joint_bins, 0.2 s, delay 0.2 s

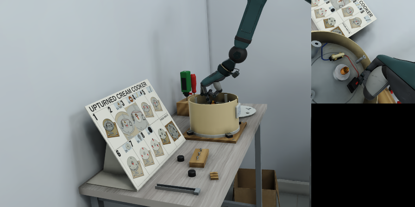R joints 79 39 120 -21 -10, 175 -522 128, -8 -11 -99, 33 -94 8, 0, tips 21 44 80, 17 48 125, 6 44 75. Torso joints 720. Base. Camera 1490 23 499, -82 -52 -25, -51 86 -10

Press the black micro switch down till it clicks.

128 128 128 128 128 0 128 128 128 128 128 128 128 128 128 128 128 128 128
